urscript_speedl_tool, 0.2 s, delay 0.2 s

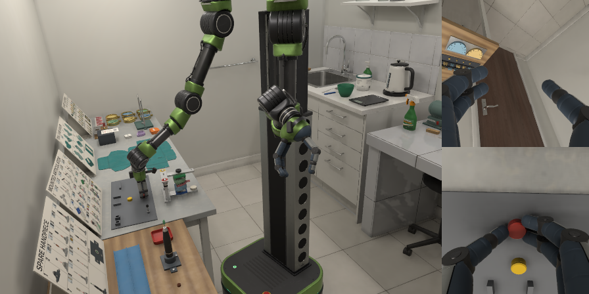R -452 883 1519, 0 100 0, 38 0 -92, 15, tips 0 -16 145, 12 16 146, -12 15 147. L 177 477 895, -7 79 -61, 81 -31 -49, 67, tips 0 42 145, 12 -42 147, -12 -41 147. Base. Camera 1705, -3 40 92, 100 8 0

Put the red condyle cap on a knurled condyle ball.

speedl(in_tool([0.022, 0.017, -0.155, 0.00, 0.01, -0.04]), a=5) # right
rq_move(254) # right
set_thumb([0.000, 0.000, 0.000]) # right
set_index([0.000, 0.000, 0.000]) # right
set_middle([0.000, 0.000, 0.000]) # right
speedl(in_tool([-0.001, -0.001, 0.001, 0.00, 0.00, 0.00]), a=5) # left
rq_move(119) # left
set_thumb([0.000, 0.000, 0.000]) # left
set_index([0.000, 0.000, 0.000]) # left
set_middle([0.000, 0.000, 0.000]) # left
set_base([0.000, 0.000, 0.00])
